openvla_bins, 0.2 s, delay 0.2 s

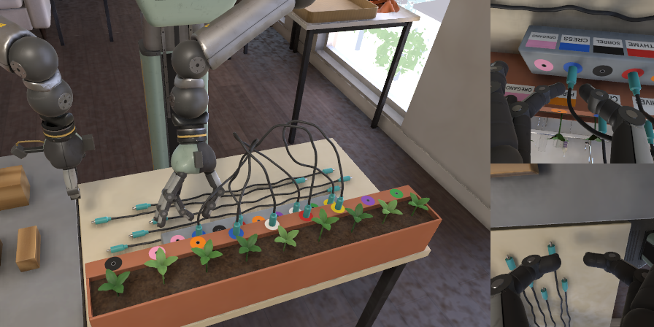R -381 54 872, -8 77 64, -37 -61 70, 24, tips 0 -22 129, 23 103 129, 0 20 131, -23 102 129. L -99 102 812, 6 99 14, 94 -10 31, 16, tips 0 17 143, 23 -81 144, 0 -16 146, -23 -79 145. Base. Camera 711, 7 -76 -64

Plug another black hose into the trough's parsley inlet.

128 128 128 128 128 128 49 128 128 128 128 128 128 128 128 128 128 128 128 119 102 142 128 128 128 44 128 128 128 128 124 125 128 128 128 128 125 126 128 128 128
